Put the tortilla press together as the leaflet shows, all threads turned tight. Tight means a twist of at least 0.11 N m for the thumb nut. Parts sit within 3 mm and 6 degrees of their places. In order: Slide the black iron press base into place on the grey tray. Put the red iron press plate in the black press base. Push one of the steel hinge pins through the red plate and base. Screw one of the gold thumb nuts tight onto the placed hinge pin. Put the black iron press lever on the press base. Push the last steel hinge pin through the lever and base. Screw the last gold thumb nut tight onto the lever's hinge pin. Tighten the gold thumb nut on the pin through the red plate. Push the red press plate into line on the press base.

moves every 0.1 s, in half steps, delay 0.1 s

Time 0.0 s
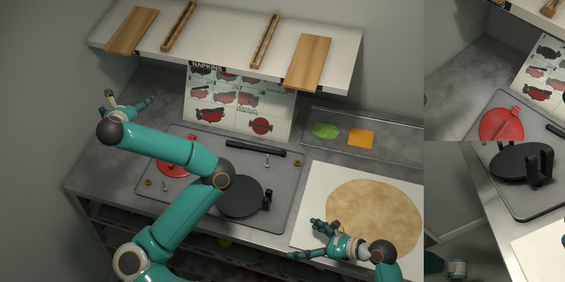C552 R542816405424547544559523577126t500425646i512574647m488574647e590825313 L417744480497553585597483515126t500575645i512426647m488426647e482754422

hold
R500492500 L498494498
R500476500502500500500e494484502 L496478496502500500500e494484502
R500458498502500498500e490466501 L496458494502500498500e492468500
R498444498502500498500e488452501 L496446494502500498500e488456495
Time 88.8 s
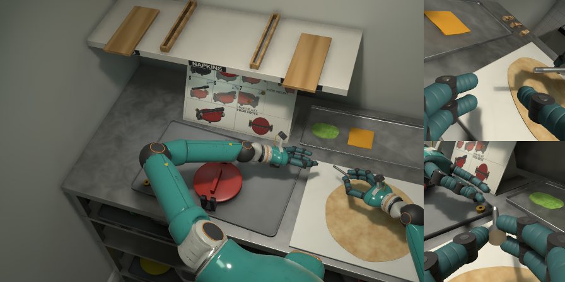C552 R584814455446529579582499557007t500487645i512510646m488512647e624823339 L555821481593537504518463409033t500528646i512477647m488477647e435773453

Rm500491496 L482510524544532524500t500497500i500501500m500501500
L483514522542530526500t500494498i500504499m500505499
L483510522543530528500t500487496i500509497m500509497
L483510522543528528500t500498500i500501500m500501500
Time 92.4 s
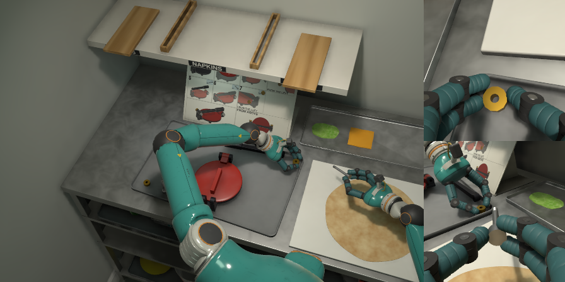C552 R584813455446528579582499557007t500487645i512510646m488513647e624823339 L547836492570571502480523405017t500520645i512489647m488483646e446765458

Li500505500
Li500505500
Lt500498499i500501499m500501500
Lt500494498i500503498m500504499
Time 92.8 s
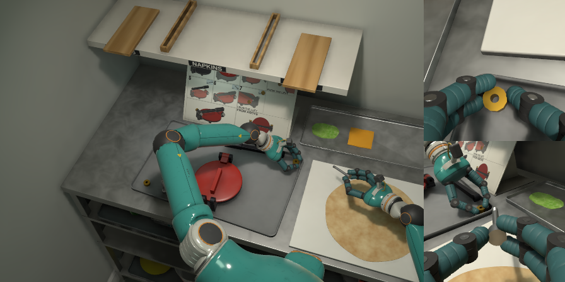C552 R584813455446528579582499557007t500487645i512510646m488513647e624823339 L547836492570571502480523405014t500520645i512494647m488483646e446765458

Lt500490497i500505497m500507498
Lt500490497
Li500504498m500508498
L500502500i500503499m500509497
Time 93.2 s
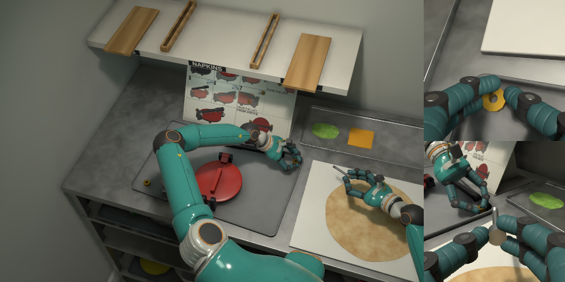C552 R584813455446528579582499557007t500487645i512510646m488513647e624823339 L547836492570571502480523405009t500517645i512499644m488483646e446765458

hold
Lm500510497
L500500500
L500498500
L500492500t500494498i500499500m500509497e503490501
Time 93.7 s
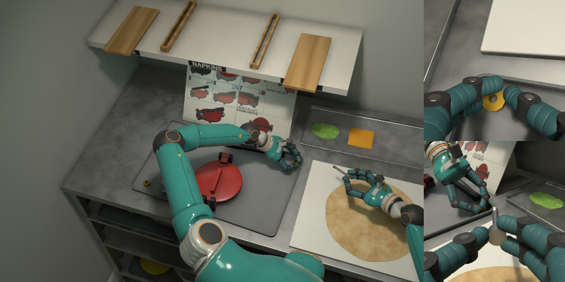C552 R584814455446528579582499557007t500487645i512510646m488513647e624823339 L547836492570571502480523405008t500517644i512500643m488483646e446765458

L500484500t500497499i500497501m500507498
L500476500t500498500i500496502m500506499
L500470500
L502476499
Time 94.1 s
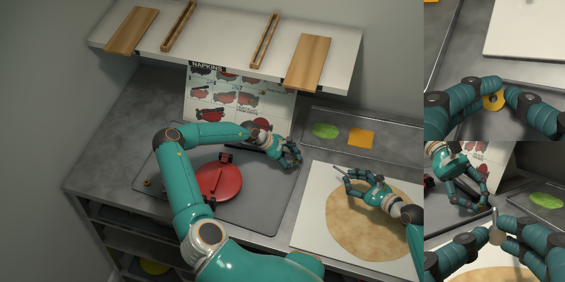C552 R584813456446528579582499557007t500487645i512510646m488513647e624823339 L547832492570571502480523405011t500518645i512498644m488483647e445762457

L502482499t500496499
Rt500509496i500495498
hold
hold
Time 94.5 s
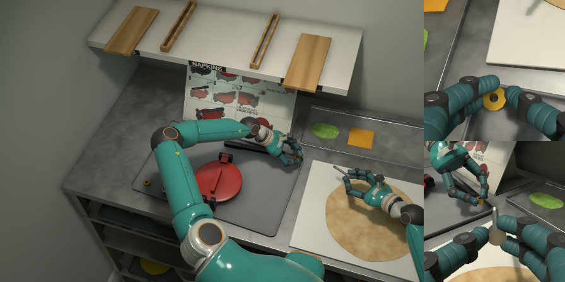C552 R584813455446528579582499557007t500487645i512510646m488513647e624823339 L548829492570571502480523405011t500518645i512497645m488483647e445761457

R500492500
R500480500
R500464500
R500450500
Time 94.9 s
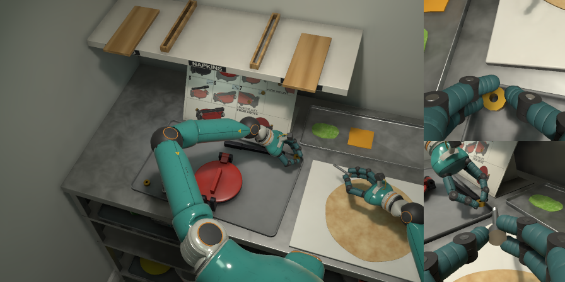C552 R584809455446528579582499557007t500487645i512510646m488513647e625821340 L548829492570571502480523405011t500518645i512497645m488483647e445761457

R500436500
R500432500
R500436500
R500444500
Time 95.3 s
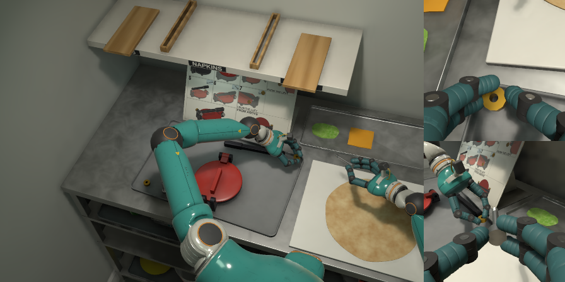C552 R584795455446528579582499557007t500487645i512510646m488513647e628815344 L547829492570571502480523405011t500518645i512497645m488483647e445761457

R500460500
R500476500
R500488500
L500498500
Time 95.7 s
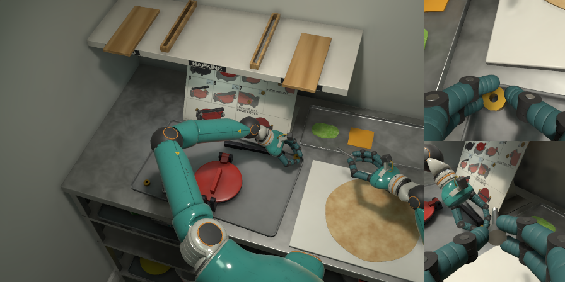C552 R584789455446528579582499557007t500487645i512510646m488513647e629811346 L547829492570571502480523405011t500518645i512497645m488483647e445761457

hold
hold
hold
B499502501
B498506502
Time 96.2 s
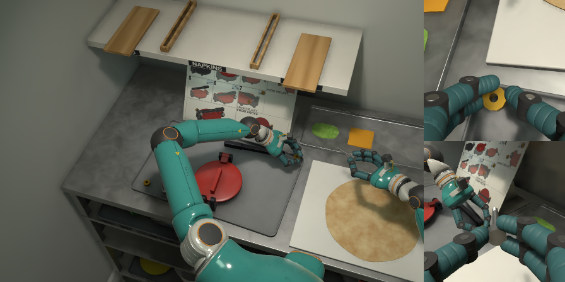C552 R584789455446528579582499557007t500487645i512510646m488513647e629811347 L547829492570571502480523405011t500518645i512497645m488483647e444761457

B498511503
R496500501499500498500 B497516504
B496520505
B495523506
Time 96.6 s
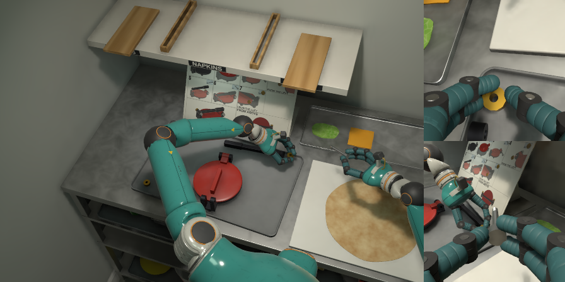C552 R576789459445529578581499558007t500487645i512510646m488513647e623811351 L539829495570571503481523404011t500518645i512497645m488483647e437761459

B494526507
B493529508
Lm500507498 B493531509
B492534509
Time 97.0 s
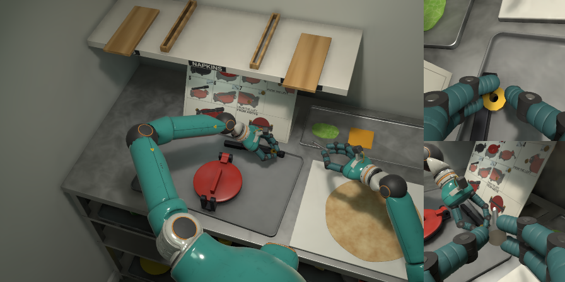C552 R561789465443529577580499560007t500487645i512510646m488513647e611811358 L523829501570571505483523404011t500518645i512497645m488483647e422761462

B492535510
B492536510
B491537510
B491537510
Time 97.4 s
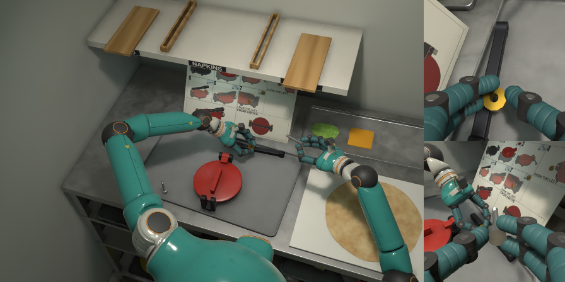C552 R542789473441529575578499562007t500487645i512510646m488513647e595811367 L503829507570571507486523404011t500518646i512497645m488483647e403761465

B492536510
L500500500 B492535510
B492533509
B493531509
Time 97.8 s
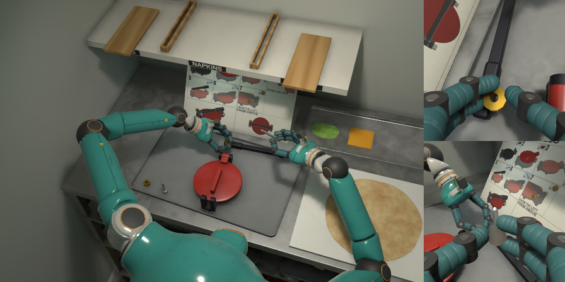C552 R523789480438529573576499565007t500487645i512510646m488513647e579811376 L483829513570571509489523403011t500518646i512497645m488483647e384761468

B494529508
B494526507
B495522506
B496518505
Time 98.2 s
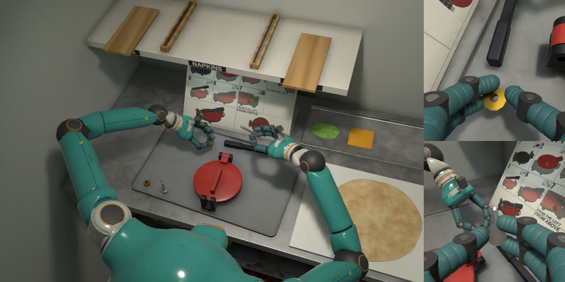C552 R509789485437529572575498566007t500487645i512510646m488513647e567811382 L468829517570571510492523403011t500518646i512497645m488483647e371761469

B497514504
B498510503
B499505502
hold
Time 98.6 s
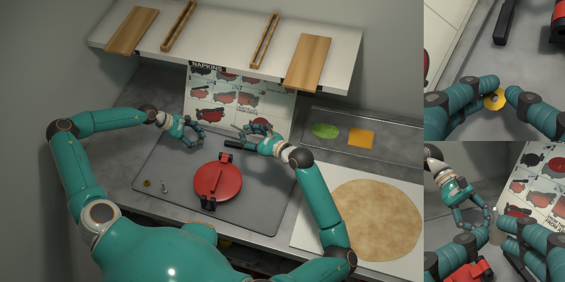C552 R503789487436529571574498567007t500487645i512510646m488513647e563811385 L462829518570571511492523403011t500518646i512497645m488483647e365761470

hold
hold
hold
hold
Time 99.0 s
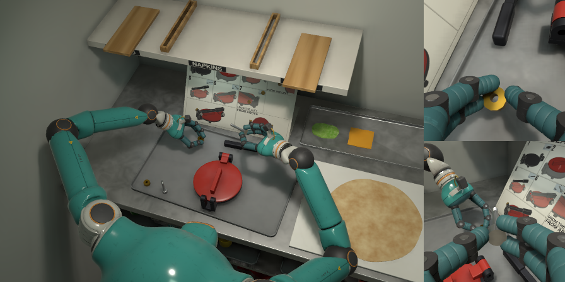C552 R504789487436529571574499567007t500487645i512510646m488513647e563811384 L462829518569571511492523403011t500518646i512497645m488483647e365761470

R500496500 L500496500
R500494498e506504507 L500494500e496500501
Re512512516 L500494500e493506504
R500500500e516522523 Le489512505
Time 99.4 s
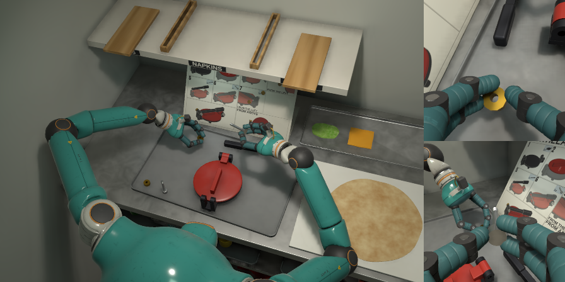C552 R503789486436529571574499567007t500487645i512510646m488513647e564812386 L462829518569571511492522403011t500518646i512497645m488483647e364762470

R500494500e516522525 L500494502e488514503
R500496500e514522525 L502496500e490518502
R500498500e511518520 L502498500e492516502
R500500500e507512513 L500500500e494512501
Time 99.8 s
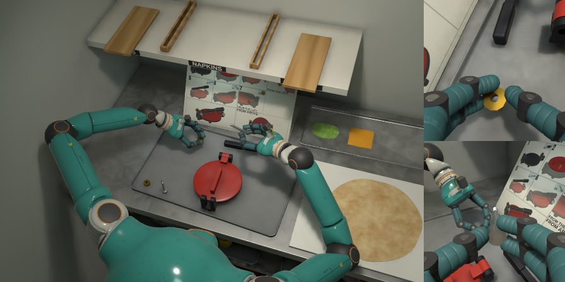C552 R504789487436529571574499567007t500487645i512510646m488513647e567817391 L462829518569571511493522403011t500518646i512497645m488483647e362765471

Re503504505
hold
hold
R500502500
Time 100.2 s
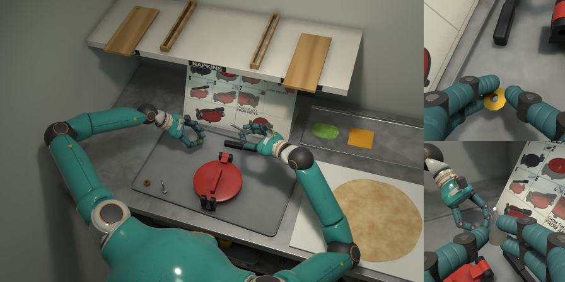C552 R503788487436529571574498567007t500487645i512510646m488513647e567818392 L462829518570571511493523403011t500518646i512497645m488483647e362766471

hold
R500500500
R500490500 L500500500494496501500
R500480500502500500500 L501500498488492503500
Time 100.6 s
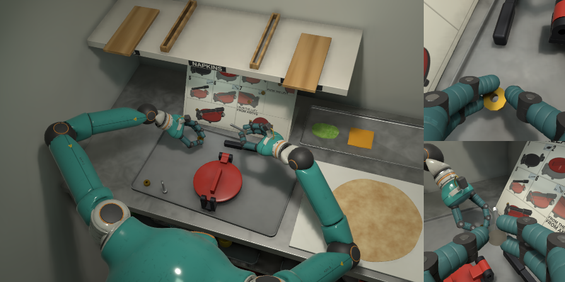C552 R503788487436529571574499567007t500487645i512510646m488513647e567817392 L462829518569571511494521402011t500518646i512497645m488483647e362766471

R499478502507502494500 L501502498479486505500
R497480503514504488500 L501502498469480508500
R497490505523504484500 L503502495463474509500
R498504507530506478500 L502502493459468510500
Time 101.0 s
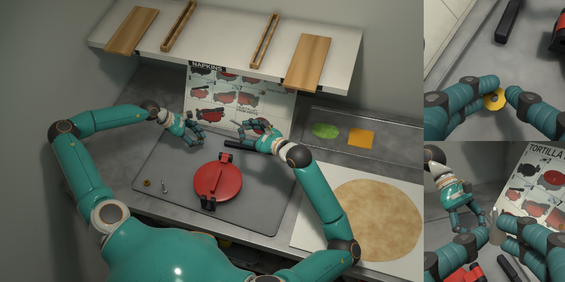C552 R503783487440526576575486564007t500487645i512510646m488513647e568816393 L462829517564576505508500400011t500518646i512497645m488483647e365765473

R496520507535506475500 L502502493457466510500
R495528505538502472500 L505500495458466512500
R495536505540500470500 L505502495456466515500
R498536507540498470500 L505500495458466514500e530488511
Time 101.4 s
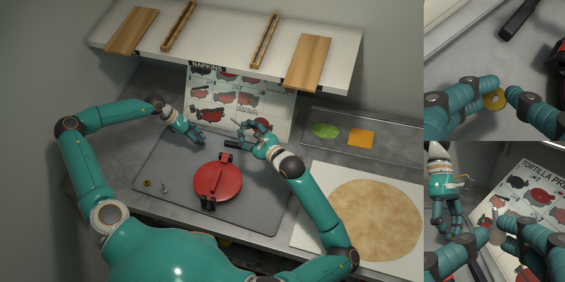C552 R502789489447516583570453554007t500487645i512510646m488512647e567822388 L463830516557582495535470411011t500518646i512497645m488483647e371764476

R499542504540494470500 L502502493460464514500
R503546503538490470500 L502502493460464514500
R502550501530486470500 L504502493461464516500
R506554501520484470500 L505502495461464516500
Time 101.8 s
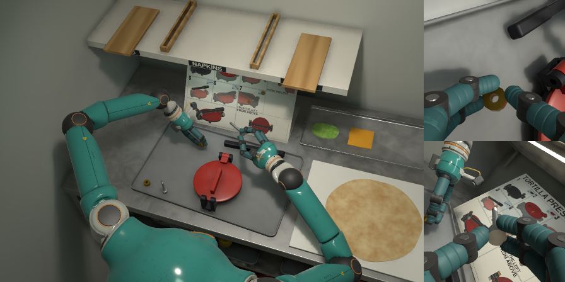C552 R502799490443506582551425542007t500487645i512510646m488512647e570824382 L464830514551584484560451437011t500518646i512497645m488483647e377762478

R512554499504482476500 L505502495461464516500
R516552498491482480500 L502502493461464518500
R516542496477482489500e516460506 L502502493461464518500
R513536495465482498500 L504502493461464518500
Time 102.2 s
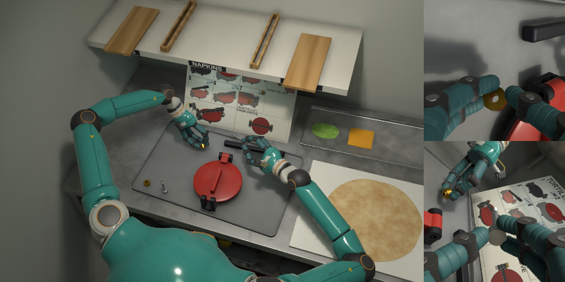C552 R505810489434519572534421552007t500487645i512510646m488512647e576814381 L464830512547584472580446473011t500518646i512497645m488483647e383763480

R514528497459482508500 L504502493461466518500
R514524497457482517500 L504502493462466520500e531504509
R512518497459484525500 L504502493462464520500
R512516497462486528500 L504502493462464520500
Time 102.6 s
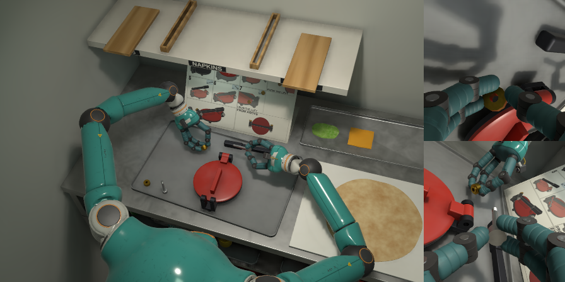C552 R507816488422530555533446577007t500487645i512510646m488512647e574813385 L465830510545580460589456512011t500518646i512497645m488483647e389764482

R512518497462488530500 L504504493460466522500
R512516499463488532500 L505502495462468522500
R513518501465490533500i500494498m500489496 L504502493462468522500e526508506
R510520500469492532500 L504502493460466522500
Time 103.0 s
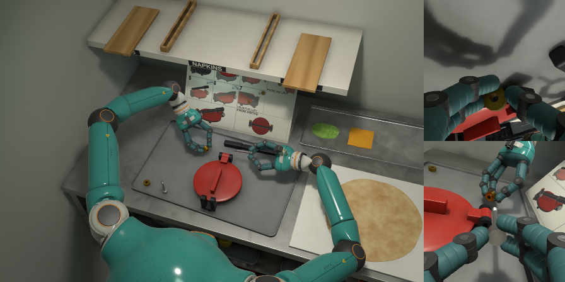C552 R510819487411523539534479591007t500487645i512510646m488512647e569817390 L466831508544573448587479545011t500518646i512497645m488483647e395766483

R508528500474494527500 L506502492460468522500
R506536501481494521500 L504502493460470522500
R504542499489496513500 L504502493460470522500
R502540500495498505500e488510503 L504504493461470524500
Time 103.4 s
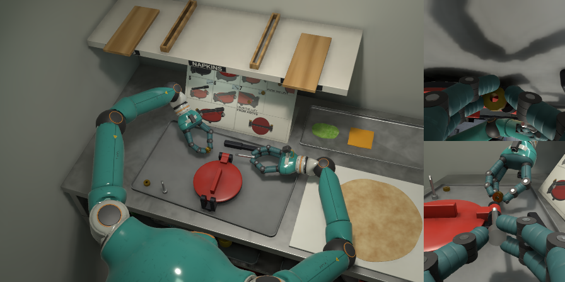C552 R511827487406513532532499595007t500487645i512510646m488512647e564821393 L467831506547564438574511567011t500518646i512497645m488483647e399770485

R500532500 L504504491459472525500
R500522500 L504502493459472525500
L504504493463476524500
R500502500 L502502493469482518500
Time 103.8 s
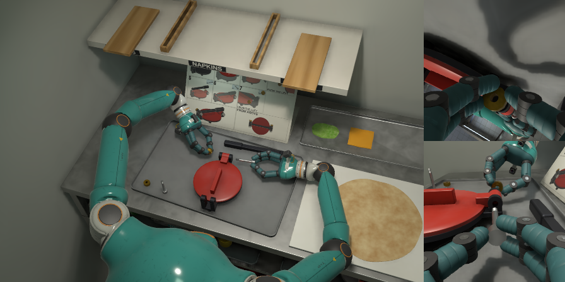C552 R511832487406512531532499595007t500487645i512510646m488512647e563822393 L468832504550553431554544572011t500518646i512497645m488483647e402775485

L501502496479486513500
L501500498485490508500
L501500498493496504500
hold
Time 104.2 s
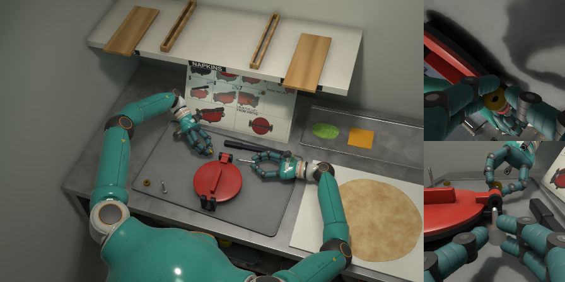C552 R511832487406513531532499595007t500487645i512510646m488512647e563822393 L469832503552547429545556570011t500518646i512497645m488483647e403777485

hold
R498500500
R496498501
R493496504
R491494504
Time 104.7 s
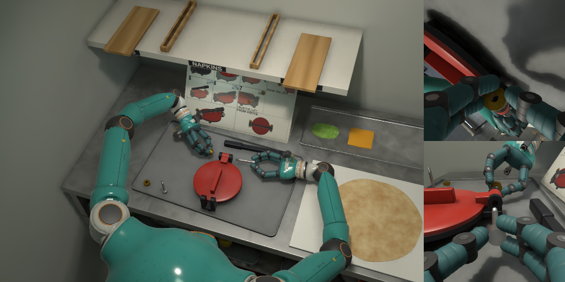C552 R511831487406513532532499595007t500487645i512510646m488512647e562822394 L469832503551548429545556570011t500518646i512497645m488483647e403777485

R491496504
R494496501
R496498501
hold
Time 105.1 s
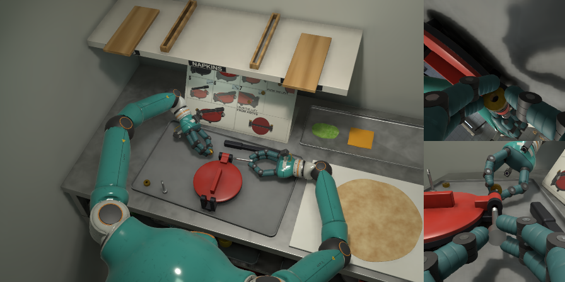C552 R509831488406513531532499595007t500487645i512510646m488512647e562822394 L469832503551548429545556570011t500518646i512497645m488483647e403777485

hold
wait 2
R497500503498502499500
R493500504
R492498502500500500500
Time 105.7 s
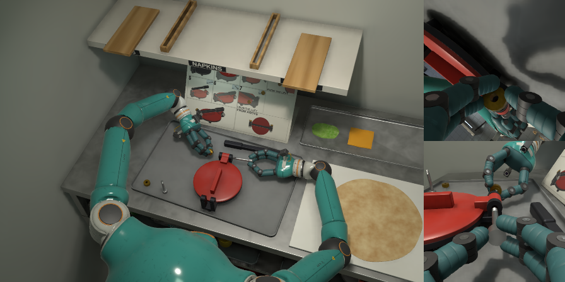C552 R508831488406514532532500595007t500487645i512510646m488512647e562822394 L469832503551548429545556570011t500518646i512497645m488483647e403777485

R494500501
R496500501
hold
R498500500
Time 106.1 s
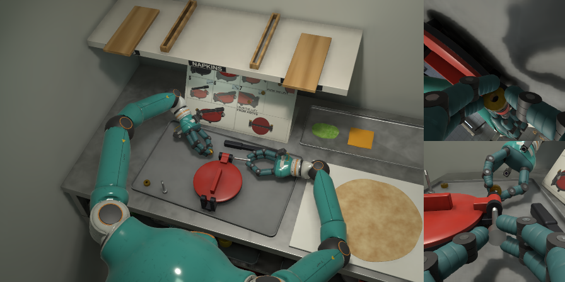C552 R507831488406513532532500595007t500487645i512510646m488512647e562822395 L469832503551548429545556570011t500518646i512497645m488483647e403777485

hold
hold
hold
R500498500500500498500
R498498500499500496500
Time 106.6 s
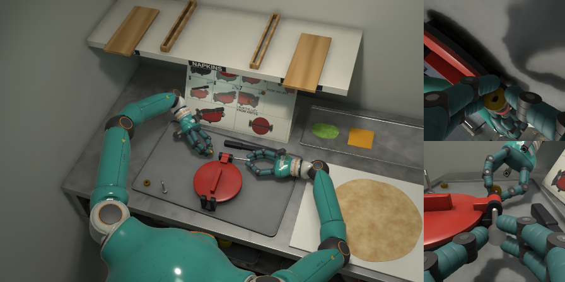C552 R507831488406513532532500595007t500487645i512510646m488512647e562822395 L469832503551548429545556570011t500518646i512497645m488483647e403777485

R494498501499500494500
R492500502498500492500
R492500502498500492500
R492500502
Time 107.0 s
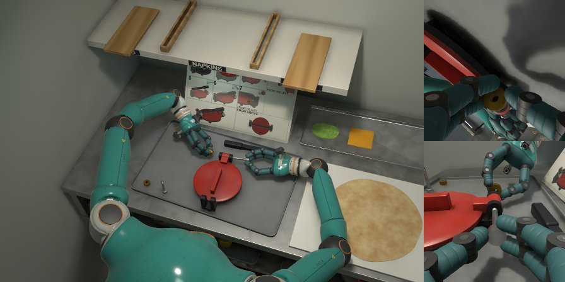C552 R506830489407518532532499595007t500487645i512510646m488512647e563820395 L469832503551548429545556570011t500518646i512497645m488483647e403777485

R492500502500500498500
R492502502
R494502501t500505498i500498499m500492497
R496502501
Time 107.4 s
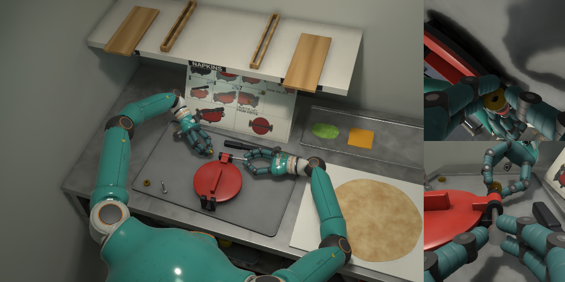C552 R504831489407520532532499595007t500487645i512510646m488512647e562820396 L469832503551548429545556570011t500518646i512497645m488483647e403777485

Rt500506498
Rt500507498i500497499
Rm500491496
Rt500508497
Rt500507497
R498502500500500502500
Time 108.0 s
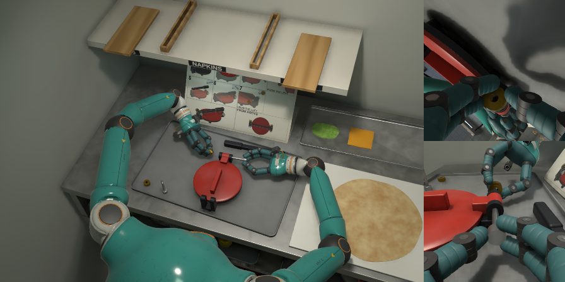C552 R504831489407520532532499595008t500487646i512510646m488512647e562820396 L469832503551548429545556570011t500518646i512497645m488483647e403777485

R496502501501500504500t500506498m500492497
R494504501501500506500
R495504503502500508500t500507498
R493504504501500506500
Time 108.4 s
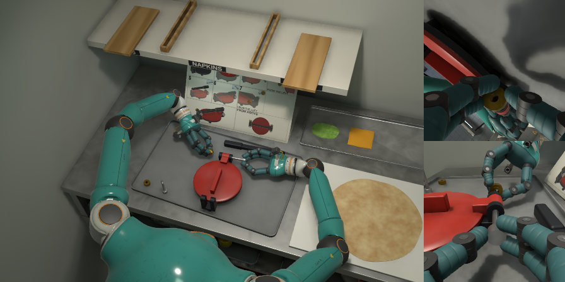C552 R503831490406515532532500595008t500486646i512510646m488512647e560823396 L469832503551548429545556570011t500518646i512497645m488483647e403777485

R492504502501500504500
R494502501
R496502501500500502500t500506498i500498500
Rt500505498m500493497
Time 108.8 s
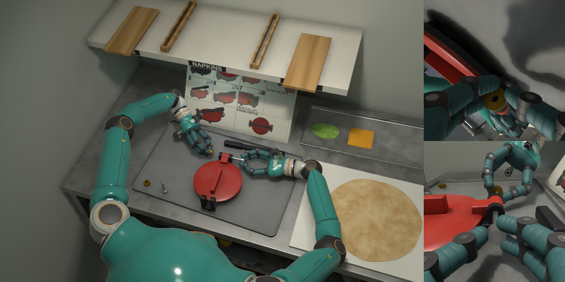C552 R501832490406513532532500595008t500486646i512510646m488512647e559824396 L469832503551548429545556570011t500518646i512497645m488483647e403777485

Ri500499500
hold
Rt500505498m500494497
R499500502
hold
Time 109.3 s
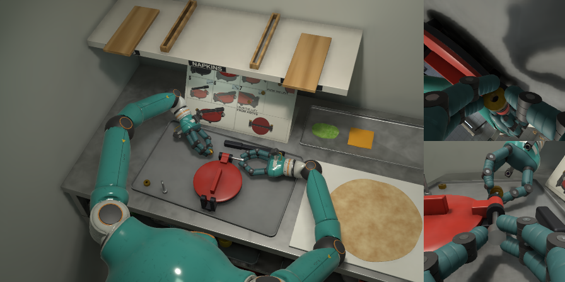C552 R501832490406513532532500595008t500486646i512510647m488513647e559824397 L469832503551548429545556570011t500518646i512497645m488483647e403777485

R496500501500500502500
R494500501501500504500i500498499m500493497
R492500502501500504500t500506498
R492500502501500504500m500492497
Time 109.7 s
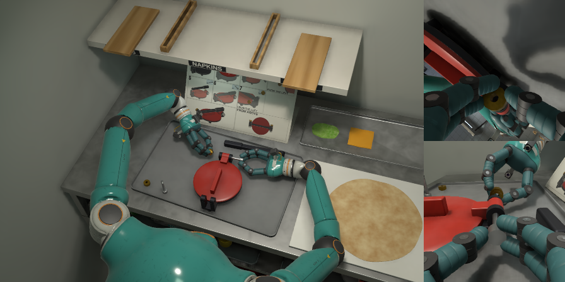C552 R500832490406511532532500595008t500486646i512510647m488513647e558825397 L469832503551548429545556570011t500518646i512497645m488483647e403777485

R493500504
R495500503500500502500i500497499
R492498502
R492500502500500502500
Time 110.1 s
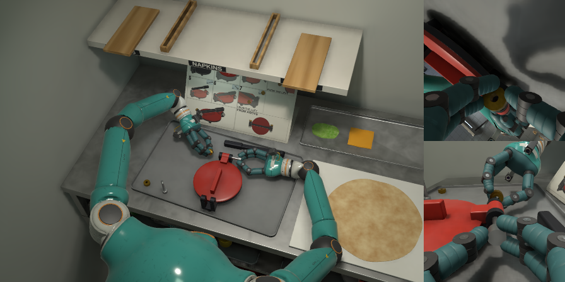C552 R499832491406509532532500595008t500486646i512510646m488513647e557825397 L469832503551548429545556570011t500518646i512497645m488483647e403777485

Rt500507497
R496502501500500502500
R500500502500500500500
hold
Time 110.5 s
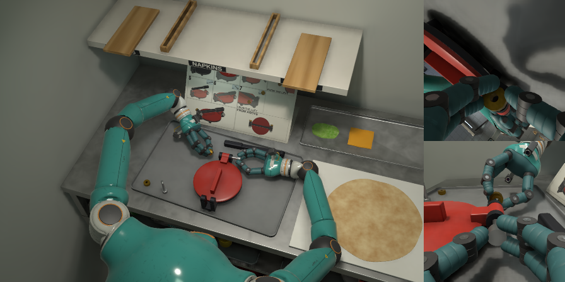C552 R499832491406508532532500595008t500487645i512510647m488513647e556825398 L469832503551548429545556570011t500518646i512497645m488483647e403778485

hold
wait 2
R500496500
R500490498
R499484496
